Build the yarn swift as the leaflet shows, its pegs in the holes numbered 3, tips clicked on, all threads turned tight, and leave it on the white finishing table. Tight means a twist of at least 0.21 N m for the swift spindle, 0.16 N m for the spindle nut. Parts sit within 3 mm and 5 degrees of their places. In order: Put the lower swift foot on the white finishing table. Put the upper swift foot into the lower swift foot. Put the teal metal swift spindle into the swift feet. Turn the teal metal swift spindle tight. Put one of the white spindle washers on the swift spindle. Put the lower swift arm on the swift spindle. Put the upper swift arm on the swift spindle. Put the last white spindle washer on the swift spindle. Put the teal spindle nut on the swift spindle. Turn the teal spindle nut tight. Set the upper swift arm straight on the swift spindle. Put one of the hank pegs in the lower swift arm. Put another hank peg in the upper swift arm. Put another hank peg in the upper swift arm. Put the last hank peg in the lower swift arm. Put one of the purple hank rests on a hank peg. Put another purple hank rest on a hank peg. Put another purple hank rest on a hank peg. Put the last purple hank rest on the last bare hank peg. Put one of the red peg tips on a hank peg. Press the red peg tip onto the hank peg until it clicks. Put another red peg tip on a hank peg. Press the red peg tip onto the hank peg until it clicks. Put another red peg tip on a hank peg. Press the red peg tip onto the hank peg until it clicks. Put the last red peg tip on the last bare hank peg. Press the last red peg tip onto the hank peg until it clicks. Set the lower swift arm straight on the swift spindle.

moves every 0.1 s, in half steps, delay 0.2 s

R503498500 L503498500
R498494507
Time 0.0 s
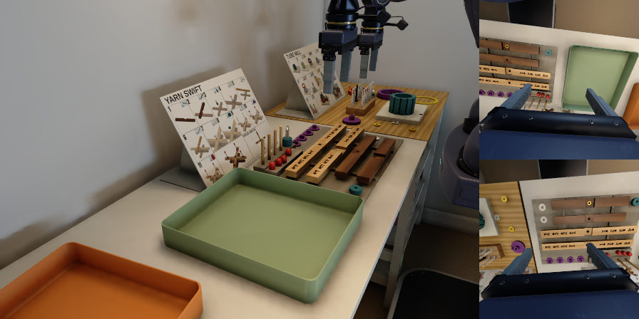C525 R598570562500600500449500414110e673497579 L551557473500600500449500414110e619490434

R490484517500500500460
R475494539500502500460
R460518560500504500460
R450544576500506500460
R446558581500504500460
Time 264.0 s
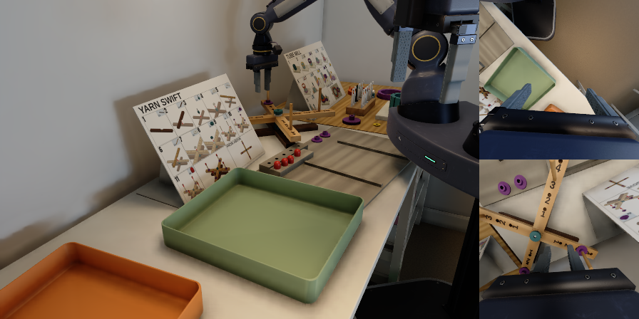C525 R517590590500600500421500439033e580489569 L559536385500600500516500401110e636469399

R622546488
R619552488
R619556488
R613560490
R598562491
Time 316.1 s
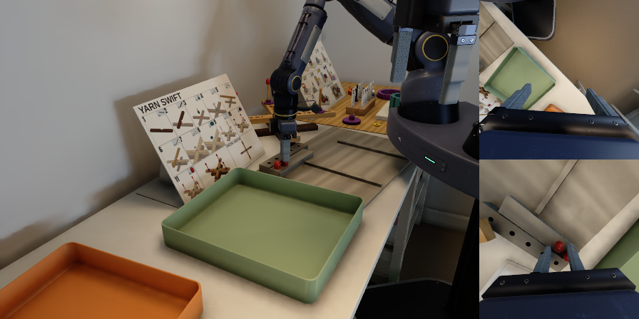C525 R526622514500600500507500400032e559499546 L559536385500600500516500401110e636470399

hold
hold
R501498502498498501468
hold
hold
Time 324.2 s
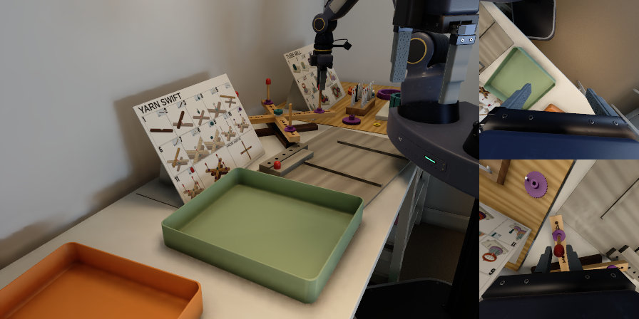C525 R569593607500600500507500400028e609477571 L559536385500600500516500401110e635470399

R503544500
R502558499
R502558499
R503546500
R503534500
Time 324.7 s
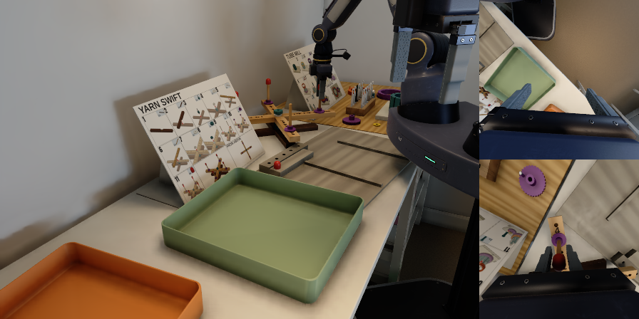C525 R569603607500600500507500400028e605481576 L559536385500600500516500401110e635470399

R503524500
R502520499
R502518499
R502520499
R502520499
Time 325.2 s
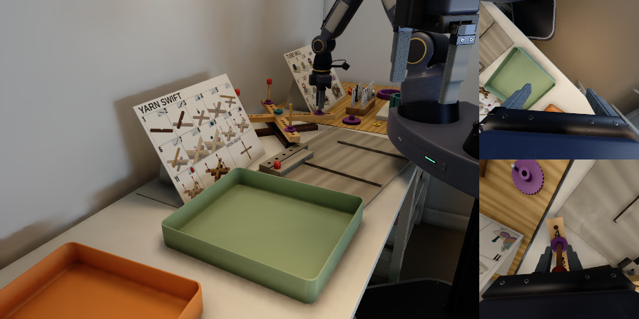C525 R569612607500600500507500400028e601486581 L559536385500600500516500401110e635470399

R503520498
R503516500
hold
R503510498
hold
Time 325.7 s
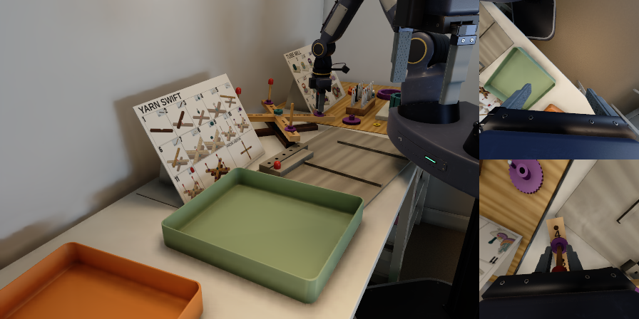C525 R569614607499600500507500400028e600488582 L559536385500600500516500401110e635470399

hold
hold
hold
hold
hold
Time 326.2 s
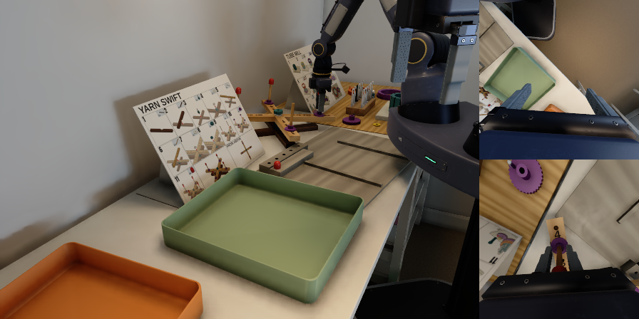C525 R569614607499600500507500400028e600488582 L559536385500600500516500401110e635470399

hold
hold
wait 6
R502498499
R502486499
R502478499
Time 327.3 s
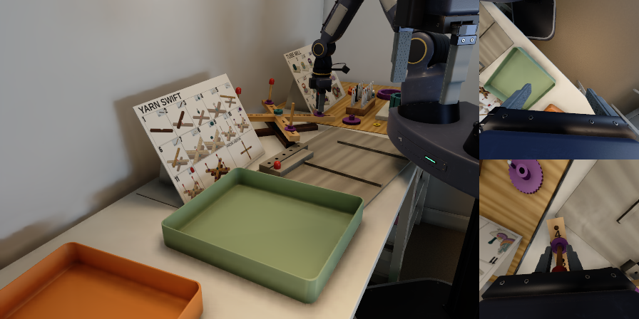C525 R569614607499600500507500400028e600488582 L559536385500600500516500401110e635470399

R502466499
R502448499
R502430499
R504420499
R504416499
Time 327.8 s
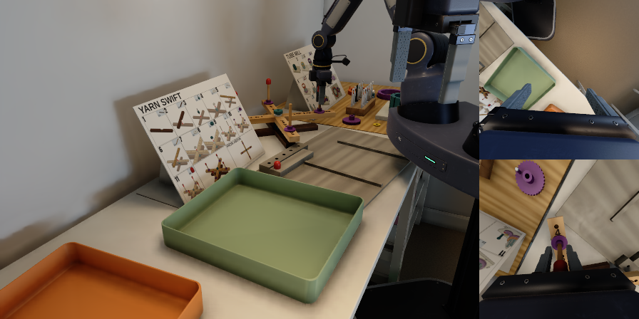C525 R569605607499600500507500400028e603483578 L559536385500600500516500401110e635470399

R502416499
R499420496
R487434470500506500500
R471450439500514500504
R458476409500520500500
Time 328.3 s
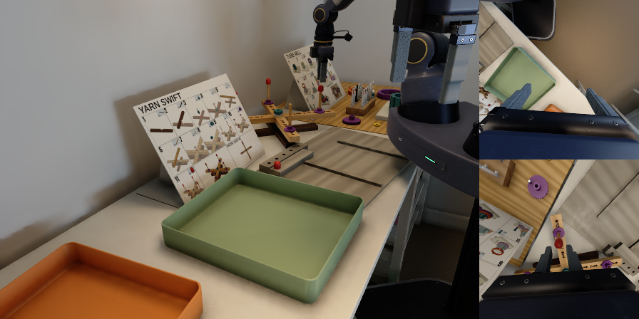C525 R569583606499600500506500400028e612474567 L559536385500600500516500401110e635470399

R452500393499524498500
R446516385499526498500
R446524385500528500500
R447530387500528500500
R447532387498526501500
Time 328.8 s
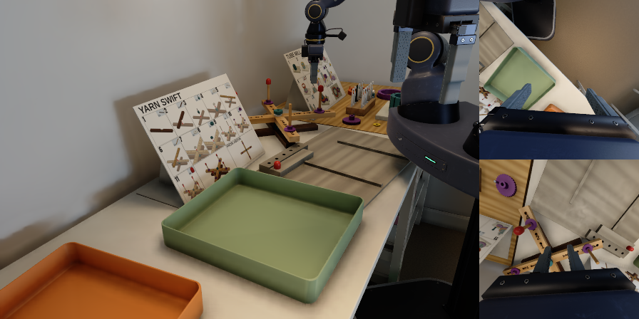C525 R556581580500600501486501401032e614471563 L559536385500600500516500401110e635470399

R447536387498526501500
R448536391498526501500
R450538390500526500500e415530494
R449540393500526500500e411534482
R449546393498526501500
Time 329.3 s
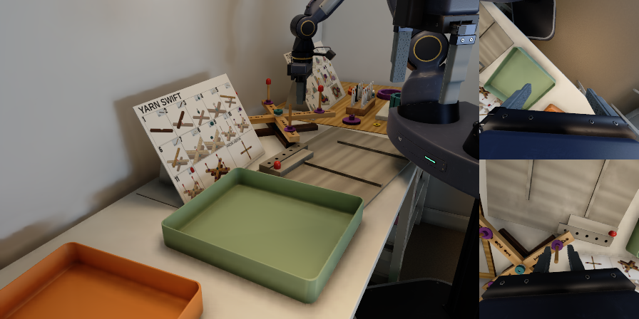C525 R541591551500600500463501407032e598476564 L559536385500600500516500401110e635470399

R449548393498526501500
R451552392498524501500
R452554401500524503500
R459556413500520503500
R468554431500516500500
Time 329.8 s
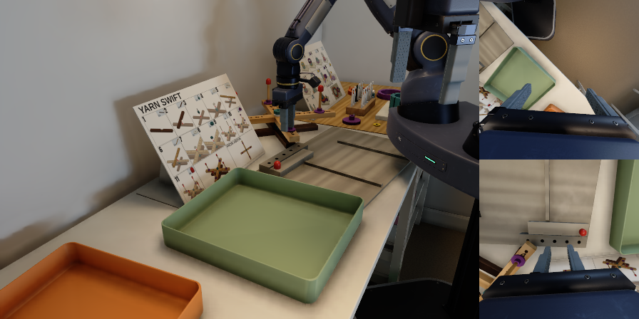C525 R526605520500600500442500419032e570489550 L559536385500600500516500401110e636469399

R478546454498510501500
R489536476498506501500
R497520490
hold
hold
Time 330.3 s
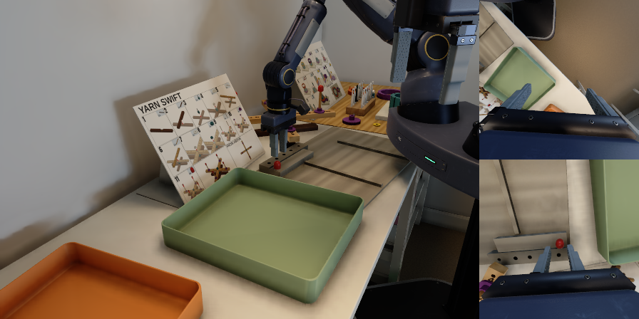C525 R521616509501600500435500424032e560496541 L559536384500600500516500401110e636469399

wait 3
R502500503
hold
hold
R501498502
hold
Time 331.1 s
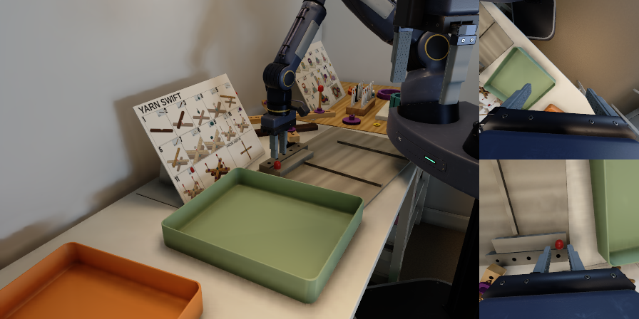C525 R521616509500600500435500424032e560497541 L559536384500600500516500401110e636469399

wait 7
R500506503501502502500
R498516504
R497530502
R498540501
R501538502e479530498
R501530502
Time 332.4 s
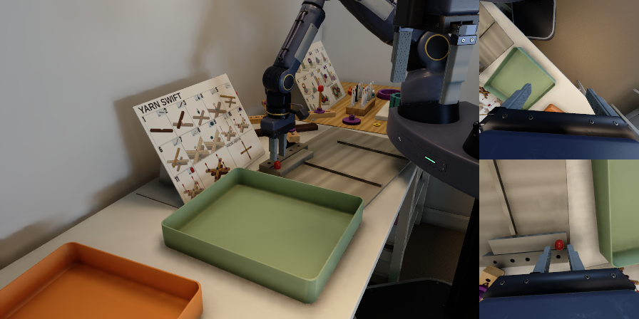C525 R520620510500600500434500425032e558499540 L559536384500600500516500401110e636469399

R503516500
R503504500
hold
R501498502500500500468
hold
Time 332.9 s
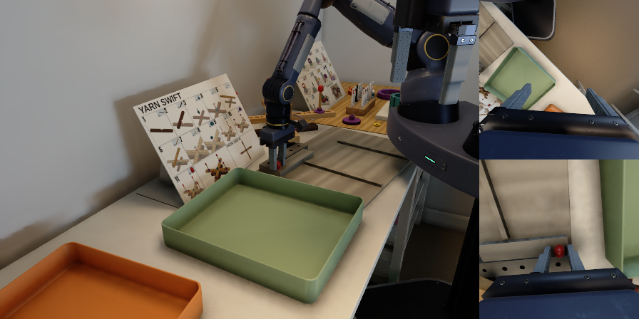C525 R520626510500600500434500425032e555504539 L559536385500600500516500401110e636469399

hold
hold
hold
hold
hold
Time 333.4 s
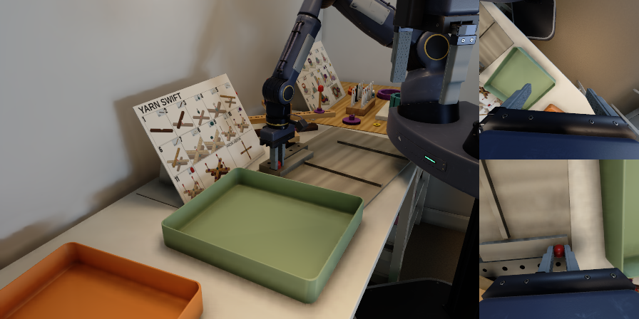C525 R520626510500600500434500425020e555504539 L559536385500600500516500401110e636469399

hold
R501480502
R503456508
R507428530
R511414552
R516408574
R520410586
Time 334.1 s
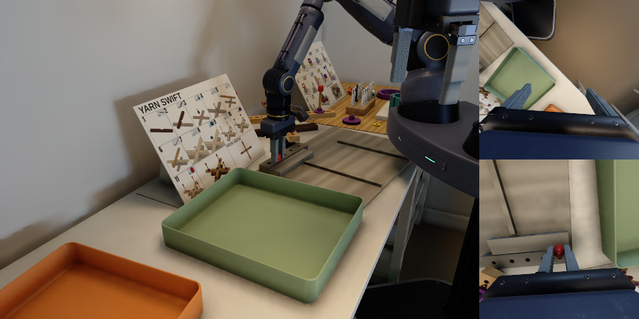C525 R520618512499600500434500425020e559498542 L559536384500600500516500401110e636469399

R520416596
R520422600
R522432602
R523440603
R520456600
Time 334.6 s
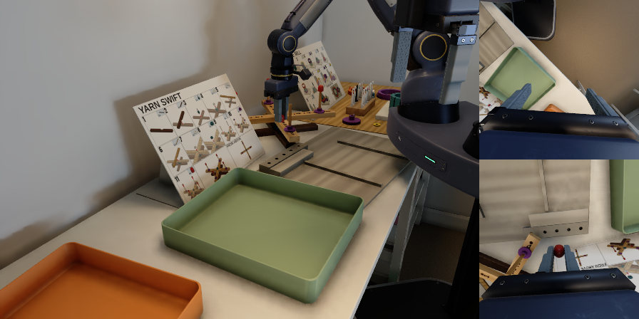C525 R526593537499600500434500425020e583482559 L559536385500600500516500401110e636469399

R517476585
R513500563
R509518536
R505518514500500500500
Re497508510
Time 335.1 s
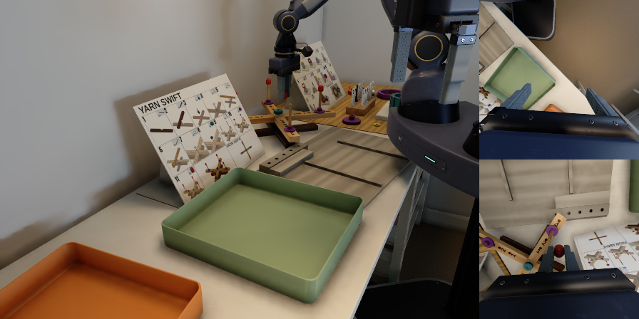C525 R530587559500600500434500425020e591480564 L559536385500600500516500401110e635469399

hold
hold
hold
hold
hold
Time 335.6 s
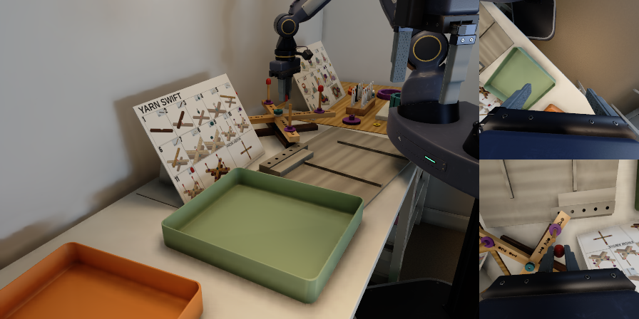C525 R530589560500600500434500425020e591480565 L559536385500600500516500401110e636469399

hold
R510498500
R520500500
R526500498
R523500497
R514500499
R506504501
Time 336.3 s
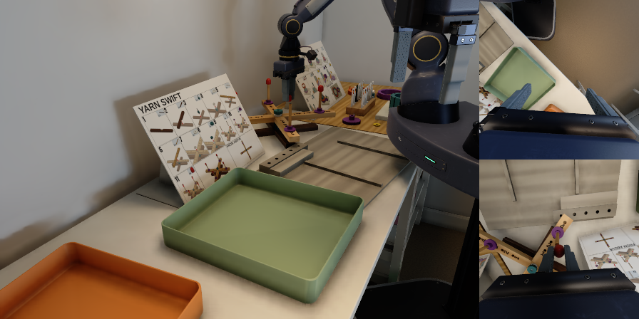C525 R534589559500600500434500425020e593479565 L559536385500600500516500401110e636469399

R503520500
R503538500
R503538500
R503528500
R503506500
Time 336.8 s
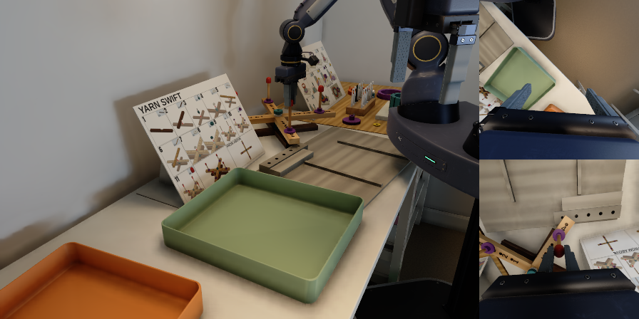C525 R535595559500600500434500425020e590481566 L559536385500600500516500401110e636469399

R503494500
R501486502
R500484500
R502488499
hold
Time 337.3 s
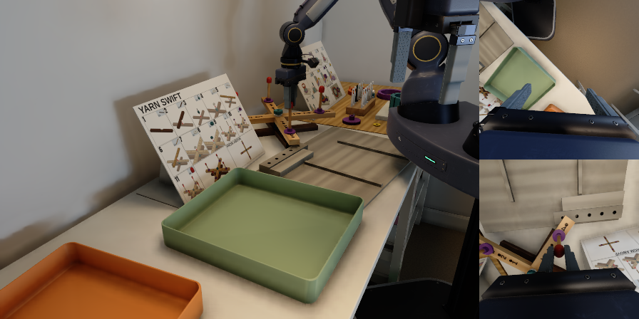C525 R535594559500600500434500425020e590481566 L559536385500600500516500401110e636469399

hold
R503498500
hold
hold
hold
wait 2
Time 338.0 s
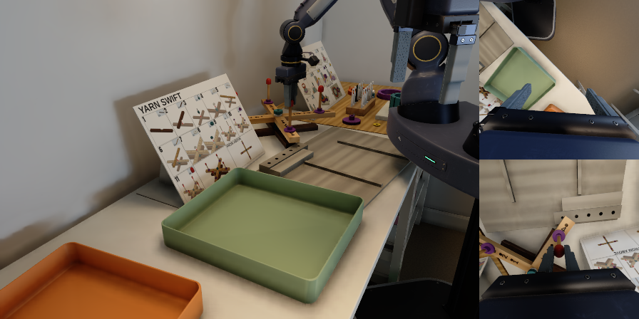C525 R535593559500600500434500425020e591480565 L559536385500600500516500401110e636469399

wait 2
R501498502500498500510
R501498502500498500508
hold
R502500499
R502510499
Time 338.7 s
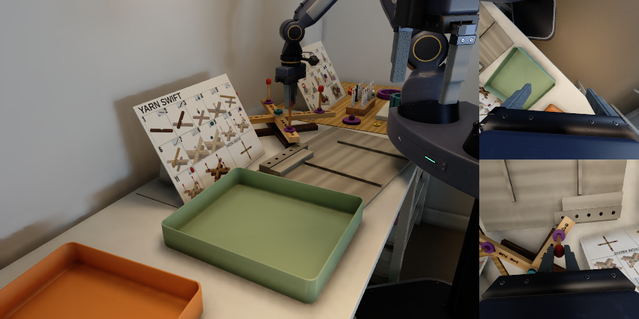C525 R535593559500600500435500424025e591480566 L559536385500600500516500401110e636469399

R503526500
R503544500
R503556500
R502554499
R502544499
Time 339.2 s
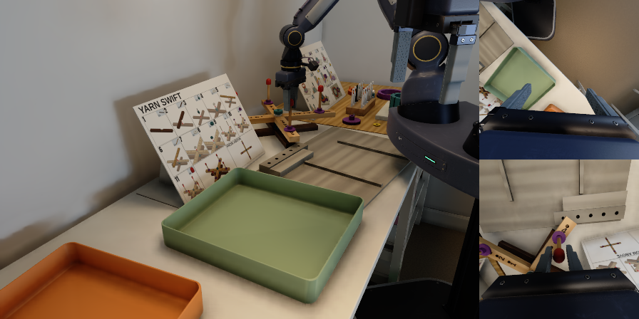C525 R535600559500600500435500424028e586484567 L559536385500600500516500401110e636469399

R502534499
R503524500
R503520500
R503520500
R502520499
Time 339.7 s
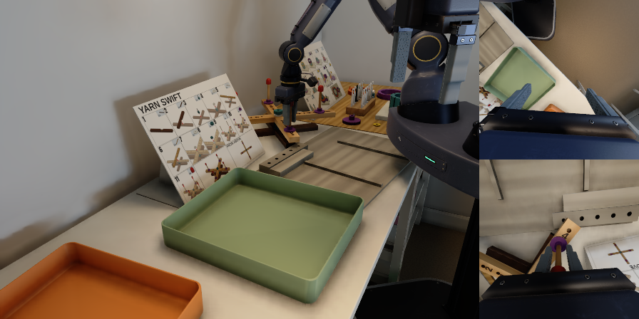C525 R535610559500600500435500424028e580488567 L559536385500600500516500401110e636469399

R502520499
R503520500
hold
hold
hold
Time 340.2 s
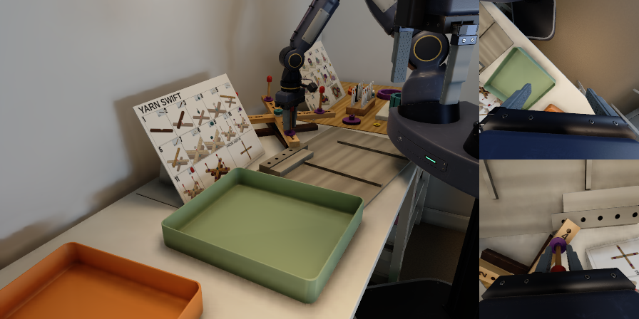C525 R535614559500600500435500424028e577490567 L559536384500600500516500401110e635469399

hold
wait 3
R504500502
R504492502
R504484502
R504476502
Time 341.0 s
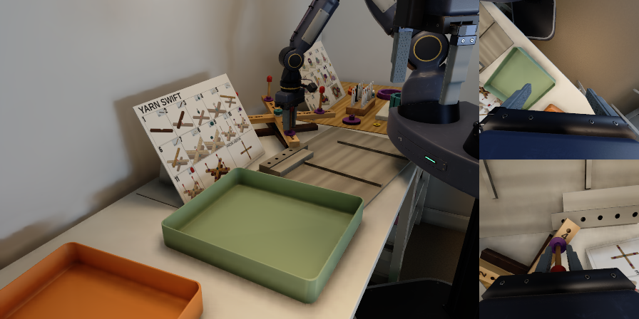C525 R535614559500600500435500424028e578490567 L559536384500600500516500401110e635469399

R503464500
R502454499
R502440499
R503434500
R501442502
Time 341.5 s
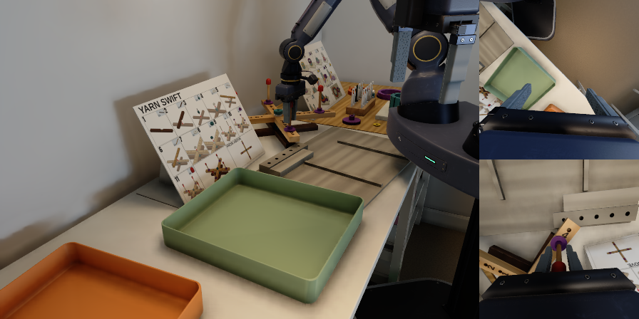C525 R535606559500600500435500424028e583486566 L559536385500600500516500401110e636469399

R500460500
R500480500
hold
R503498500
hold
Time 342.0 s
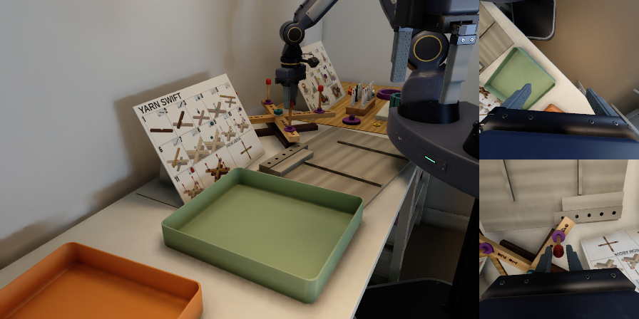C525 R535594559500600500435500424028e590480565 L559536385500600500516500401110e636469399

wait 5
R503480500e514496505
R502460506500502500500
R497446532500512500500
R490448563500522500524
R484472592500530500500
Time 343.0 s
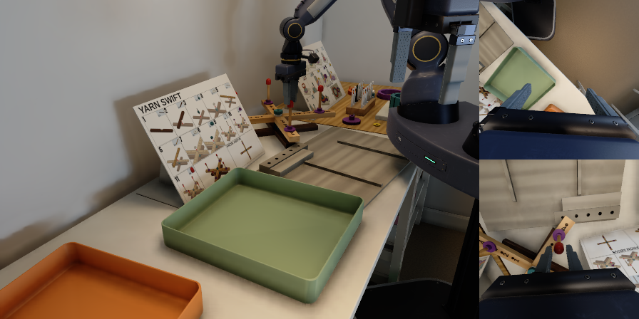C525 R535590560500600500434500425028e593479565 L559536385500600500516500401110e636470399

R485502609500534500500
R484524615500536500500
R483534616500538500500
R483542613500536500500
R485550609501536502500
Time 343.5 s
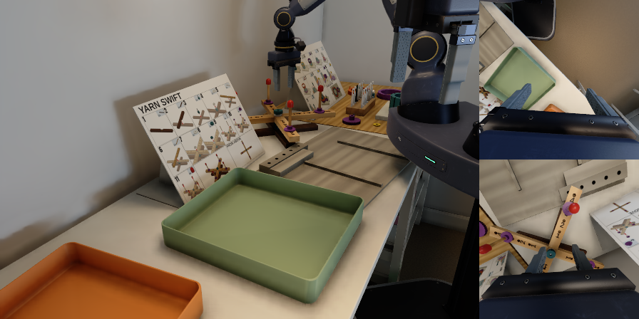C525 R531586583500600500417500445052e593481569 L559536385500600500516500401110e636470399

R487556602503534500500
R487562595503532500500e462568546
R488564580501526502500
R492560559501518502500
R496550538501512502500
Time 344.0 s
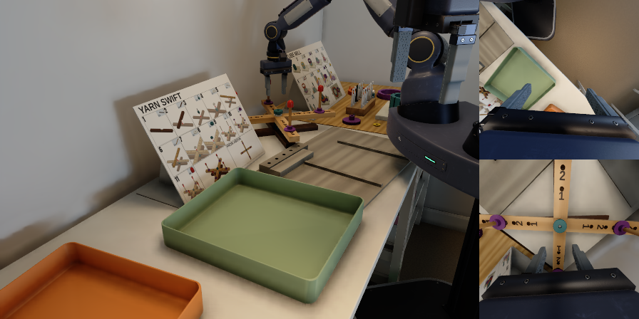C525 R527600612501600500403501474052e582497580 L559536385500600500516500401110e636469399

R499536518501508502500
R500520507
hold
hold
hold
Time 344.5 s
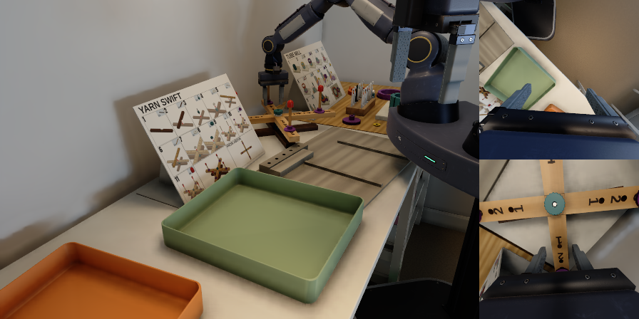C525 R525612621500600500401500485052e578507586 L559536385500600500516500401110e636469399

hold
hold
R502496496
hold
hold
R502498499
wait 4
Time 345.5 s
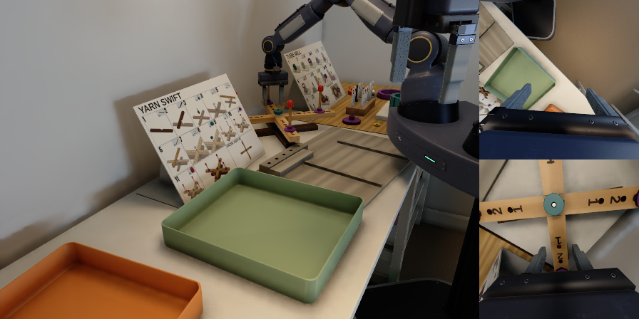C525 R525612621500600500401500484052e578507585 L559536385500600500516500401110e636469399

hold
R503510500
R501522502
R501528502
R502526499
R502526499
R503522498
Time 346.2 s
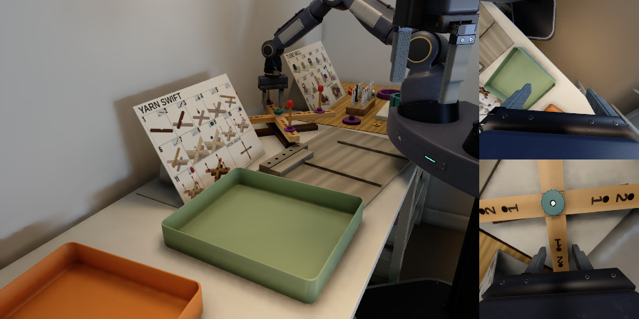C525 R525616621500600500401500484052e577510586 L559536385500600500516500401110e636469399

R502512499
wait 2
R503498498500500500460
R502498499500500500460
R502498499500500500460
hold
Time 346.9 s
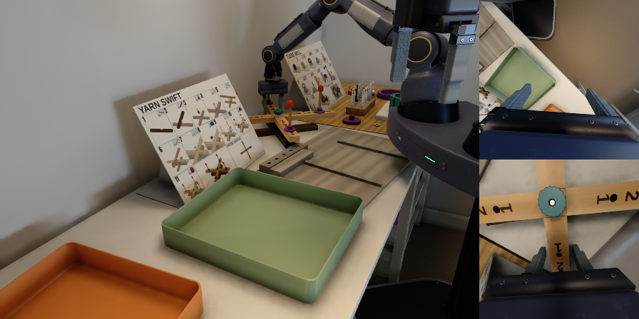C525 R525620621500600500401500485052e576512587 L559536385500600500516500401110e636469399

hold
R502496499500500500462
hold
R502498499498500501500
R502500499496500501500
R502502499493500500500
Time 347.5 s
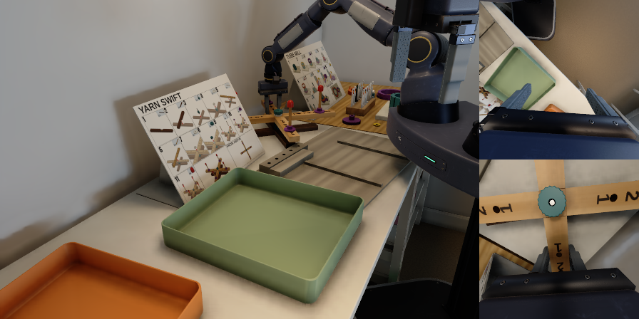C525 R525620621500600500401500484036e576512587 L559536385500600500516500401110e636469399

hold
R502500499497502500500
hold
R502498499500500500500
R502496499503500500500
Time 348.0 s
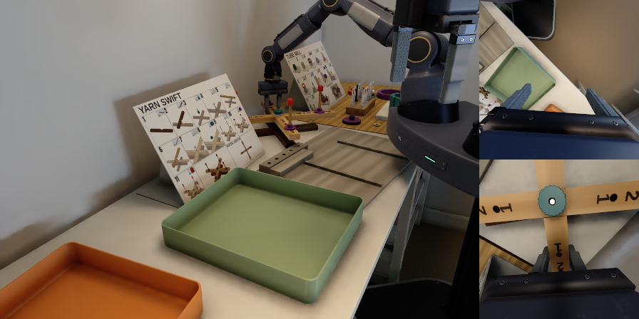C525 R525621621500600497401500484036e576514588 L559536385500600500516500401110e636469399

R503494500506500501500
R503494500
R503496500503500500500
R502496499
hold
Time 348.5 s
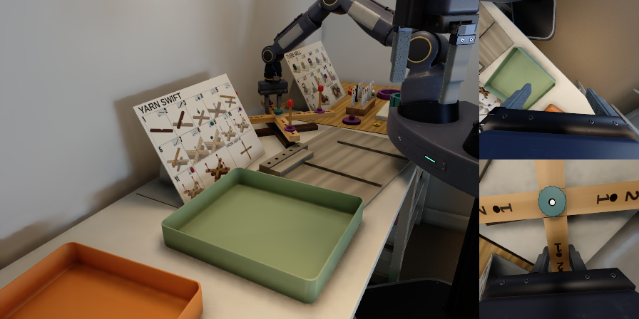C525 R525621621500600499401500484036e576513587 L559536385500600500516500401110e636469399

hold
hold
hold
hold
R499498498500496500500
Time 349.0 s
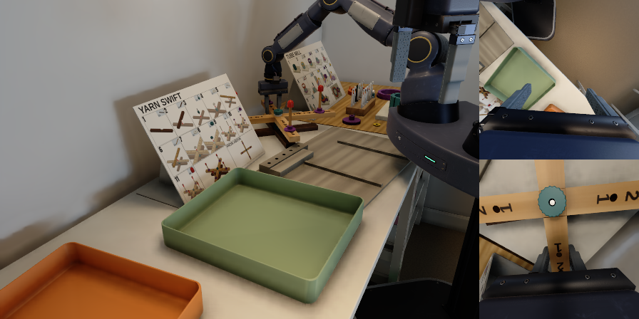C525 R525620621500600500401500484036e576512587 L559536385500600500516500401110e636469399

R496498498500492500500
R496498498
hold
hold
hold
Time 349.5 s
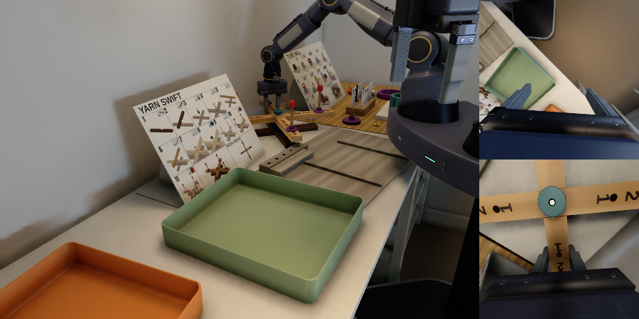C525 R524620621500600500402500481036e575513587 L559536385500600500516500401110e636469399

hold
hold
hold
R502498499500500500514
hold
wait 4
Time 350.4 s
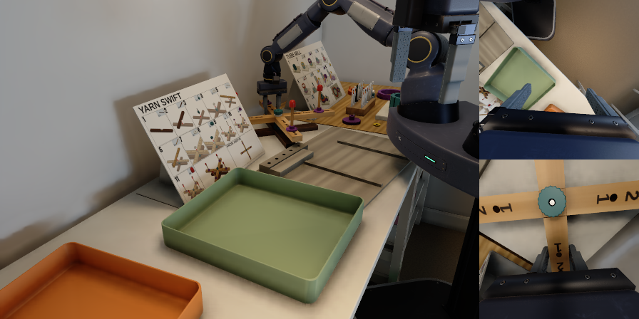C525 R524620621500600500402500480050e575513587 L559536385500600500516500401110e636469399

hold
hold
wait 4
R504480495500498500500
R508458487500496500500
R518434471501492502500
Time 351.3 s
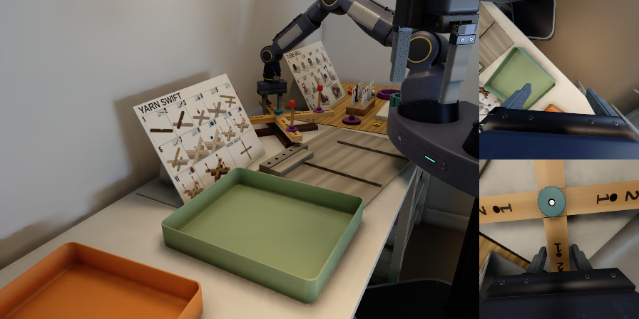C525 R524621621500600500402500480050e575513587 L559536385500600500516500401110e636469399

R529420455500488500500
R535410441500484500500
R540410430498480501500
R544414426500480500500
R545414423499478498500
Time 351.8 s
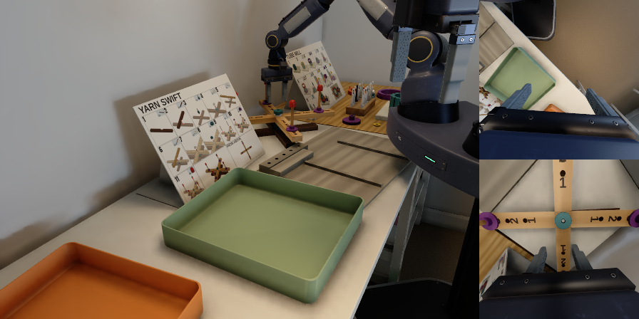C525 R529604612500600500404500472050e583497581 L559536385500600500516500401110e636469399

R546418422499478498500
R548420418499476498500
R548424418499476498500
R549426415499476498500
R550430414499476498500
